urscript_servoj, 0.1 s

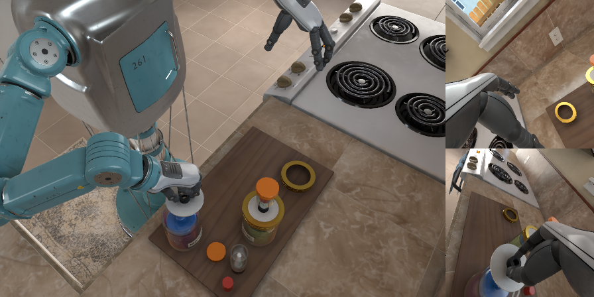R joints 40 65 -21 119 83 -77 -5, 429 -284 181, 0 1 -100, 71 71 1, 9, tips 15 29 124, 15 62 125, 7 45 63. L joints 96 8 -52 89 50 -115 60, 512 31 365, 0 0 -100, -100 0 0, 96, tips 15 12 123, 21 -106 124, 4 -106 125. Torso joints 377. Base. Camera 674 -535 810, -30 51 -80, 86 51 -1
servoj([0.6997, 1.1350, -0.3698, 2.0832, 1.4555, -1.3440, -0.0938]) # right
rq_move(230) # right
set_thumb([0.015, 0.029, 0.124]) # right
set_index([0.015, 0.062, 0.125]) # right
set_middle([0.007, 0.045, 0.063]) # right
servoj([1.6767, 0.1364, -0.9098, 1.5500, 0.8726, -2.0117, 1.0394]) # left
rq_move(0) # left
set_thumb([0.015, 0.012, 0.123]) # left
set_index([0.021, -0.106, 0.124]) # left
set_middle([0.004, -0.106, 0.125]) # left
set_torso([0.377])
set_base([0.000, 0.000, 0.0000])

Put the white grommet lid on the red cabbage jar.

servoj([0.6175, 1.1918, -0.3331, 2.0540, 1.4918, -1.2868, -0.1688]) # right
rq_move(255) # right
set_thumb([0.016, 0.039, 0.122]) # right
set_index([0.017, 0.053, 0.122]) # right
servoj([1.6768, 0.1368, -0.9102, 1.5487, 0.8725, -2.0112, 1.0381]) # left
set_base([0.000, 0.000, -0.0001])
